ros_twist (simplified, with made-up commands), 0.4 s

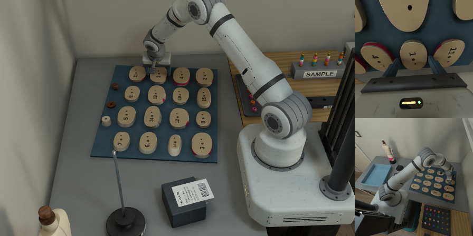R 434 -558 37, -4 -34 -94, 99 -10 0, 78. Base. Camera 404 871 1153, -2 -72 -70, -100 4 0

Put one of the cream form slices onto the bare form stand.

twist: {linear: {x: 0.001, y: -0.001, z: -0.025}, angular: {x: 0.00, y: 0.00, z: 0.00}}
gripper: {position: 0.078}
cmd_vel: {linear: {x: 0.000, y: 0.000}, angular: {z: 0.000}}
